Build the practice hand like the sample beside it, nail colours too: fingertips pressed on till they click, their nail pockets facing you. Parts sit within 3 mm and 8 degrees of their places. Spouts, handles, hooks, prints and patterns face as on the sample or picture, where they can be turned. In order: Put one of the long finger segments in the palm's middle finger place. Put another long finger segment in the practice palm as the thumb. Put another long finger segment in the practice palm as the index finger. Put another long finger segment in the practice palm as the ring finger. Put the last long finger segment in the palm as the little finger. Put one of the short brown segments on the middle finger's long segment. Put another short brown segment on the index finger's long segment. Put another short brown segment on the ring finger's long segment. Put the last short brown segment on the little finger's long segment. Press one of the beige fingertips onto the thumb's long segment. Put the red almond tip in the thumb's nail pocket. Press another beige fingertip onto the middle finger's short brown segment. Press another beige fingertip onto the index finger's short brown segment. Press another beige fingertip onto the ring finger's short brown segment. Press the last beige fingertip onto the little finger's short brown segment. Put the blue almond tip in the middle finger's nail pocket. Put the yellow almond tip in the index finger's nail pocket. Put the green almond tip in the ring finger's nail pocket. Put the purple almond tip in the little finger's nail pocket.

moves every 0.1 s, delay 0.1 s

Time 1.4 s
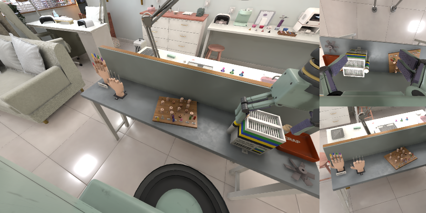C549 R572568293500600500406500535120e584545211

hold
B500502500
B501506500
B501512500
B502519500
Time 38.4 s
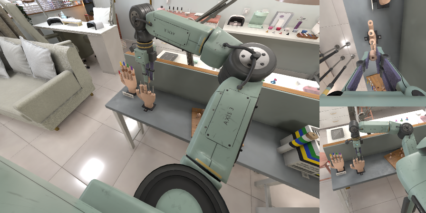C549 R486587373500600499555500584016e554541315

hold
hold
hold
R500502500
R500505500
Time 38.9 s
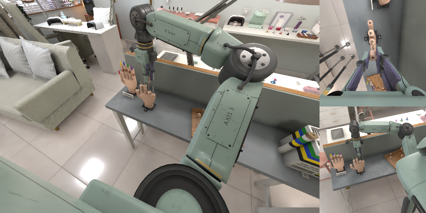C549 R486587373500600500555500584016e554541315

R500508500
R500511500
R500518500
R500525500
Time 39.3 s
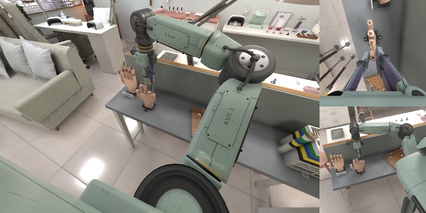C549 R486591373500600500555500584016e555542315

R500527500
R500526500
R500518500
R500510500
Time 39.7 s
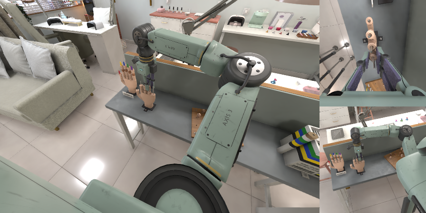C549 R486601373500600500555500584016e556547316

hold
R500502500500500500510
hold
hold
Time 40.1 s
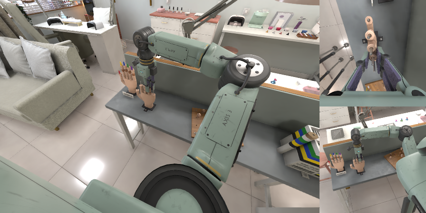C549 R486603373500600500555500584020e557548317

hold
hold
hold
R500485500
R501470499
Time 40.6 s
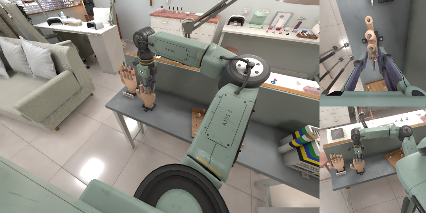C549 R487603373500600500555500584026e557548317

R505463497
R514468494
R533483487500502500500
R549500480500504500500
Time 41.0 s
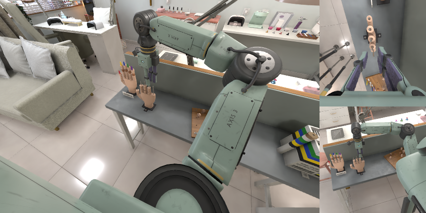C549 R490589372500600500555500584026e557542314

R558512476500506500500
R559517476500506500500
R559519476499507500500
R558519476499508500500
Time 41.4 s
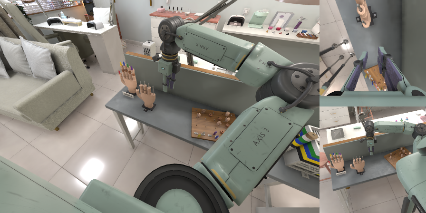C549 R517595361499600501563500578026e578545294

R558518476499509499500
R558518476500509499500
R559519476500509500500
R558519476499509500500
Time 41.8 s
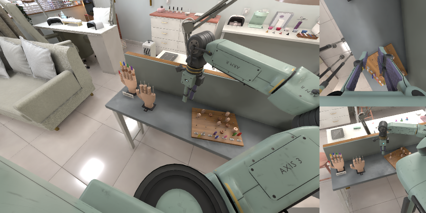C549 R538602352500600501571500570026e587549279

R558518476499510499500
R558518476499510499500
R559518475500509500500
R558518476500508500500
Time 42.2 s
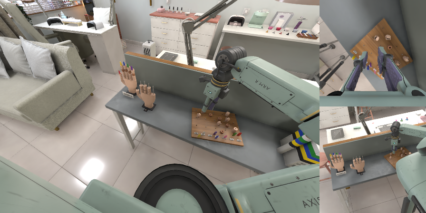C549 R563609342500600500580500560026e594554260

R558518476500508499500e505517463
R557519477500507499500
R554519478500506499500
R550520479499505500500
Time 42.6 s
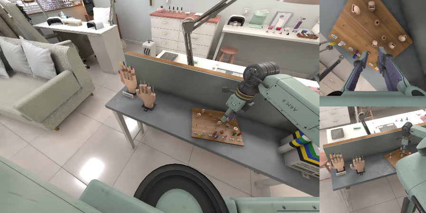C549 R589618331500600501587500550026e597563240

R535519486
R520516492500501499500
R508509497
R503503499
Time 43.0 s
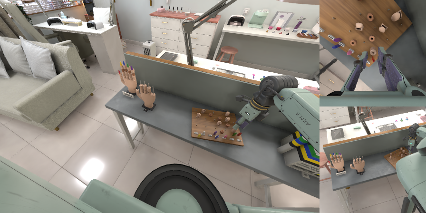C549 R600624326500600500588500548026e597566236

hold
hold
R499505500
R499510500
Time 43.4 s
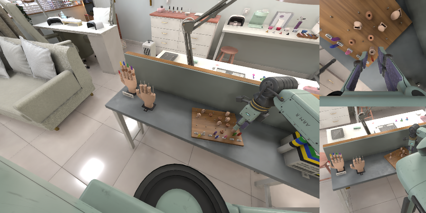C549 R600624327500600500588500548026e597566236

R499515500
R500516501
R500513500
R500508500500500500484
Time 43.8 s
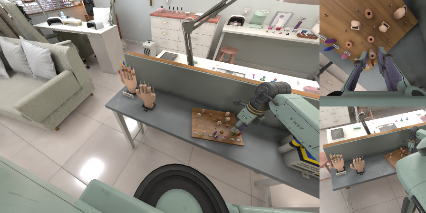C549 R600631327500600500588500548026e597569236

R500504500
R500503500
hold
hold
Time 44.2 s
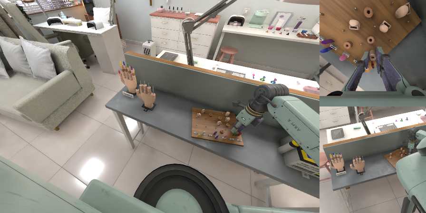C549 R600632327500600500588500548017e597570236

hold
hold
R498488501500500500490
R494475503
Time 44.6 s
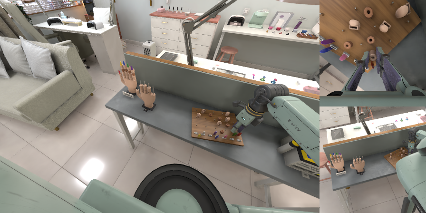C549 R600632327500600500588500548017e597570236

R478466509500499500500
R461467515500497500500
R449471521500495500500
R445476523499493500500
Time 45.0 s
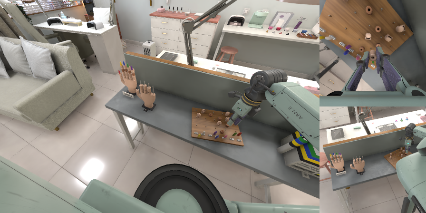C549 R589619331501600501587499550016e597563240

R443479524499492501500
R443480524500492501500
R443480523501491501500
R443480523500491500500
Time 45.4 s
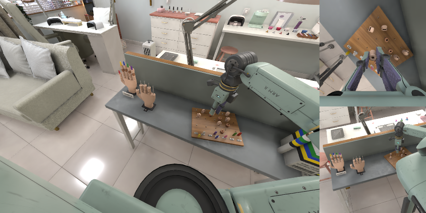C549 R562609342500600500579500561016e595555258

R443480524500491500500
R442480524500490501500
R444480523500490501500
R444480523500491501500
